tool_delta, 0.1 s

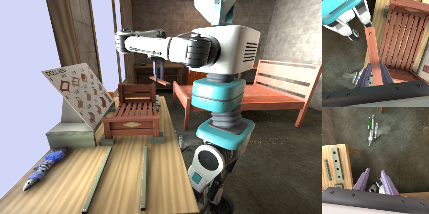R 272 172 1262, 0 100 0, 99 0 -15, 44. L -11 176 960, 1 100 -1, -91 0 -41, 31. Base. Camera 425, 0 36 93, 100 -1 0

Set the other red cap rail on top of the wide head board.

R500500500 L475526498499499469469
